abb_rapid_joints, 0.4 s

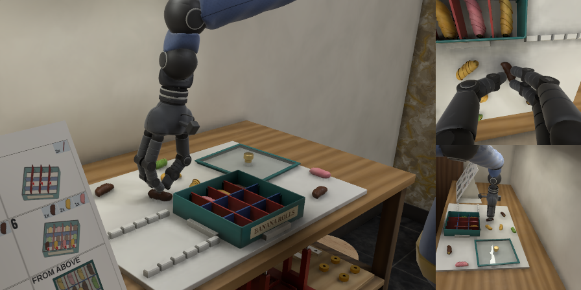R joints 95 22 -110 95 -64 4 80, 783 6 53, 2 13 -99, 12 98 14, 5, tips 0 -15 177, 15 14 178, -15 13 178. Torso joints 659. Base. Camera -30 718 533, 63 -69 -34, -72 -69 5
MoveAbsJ [94.7,21.8,-110.0,95.0,-63.8,3.7,80.3], vmax, fine, tool0;
g_MoveTo 5.4;
Set_thumb [0.0,-14.6,176.8];
Set_index [15.2,13.6,178.2];
Set_middle [-15.2,13.1,178.0];
Set_torso [658.5];
Set_base [0.0,0.0,0.0];

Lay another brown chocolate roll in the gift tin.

MoveAbsJ [96.6,22.0,-109.8,95.9,-64.5,5.1,81.1], vmax, fine, tool0;
g_MoveTo 11.7;
Set_thumb [0.0,-17.6,176.8];
Set_index [15.2,16.6,178.2];
Set_middle [-15.2,17.0,178.0];
